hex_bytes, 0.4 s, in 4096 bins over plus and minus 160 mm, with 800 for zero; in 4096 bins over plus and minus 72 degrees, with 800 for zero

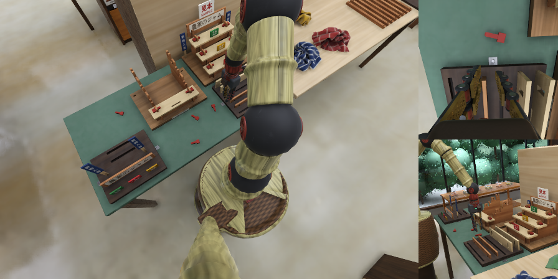R 103 836 590, -2 100 0, -57 -1 82, 27. Base. Camera 911, 0 93 36, 100 0 0

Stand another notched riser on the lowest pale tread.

2E06468A5800800800CBB800800800
